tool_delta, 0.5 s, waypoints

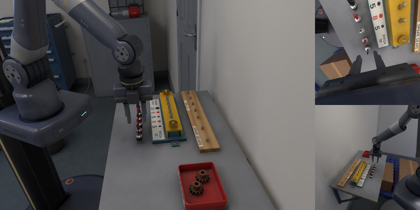R -93 406 624, -1 100 0, 100 1 7, 37. Base. Camera 502, -3 50 87, 100 7 0

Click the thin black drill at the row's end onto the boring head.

R500501581499500499500 B500500500
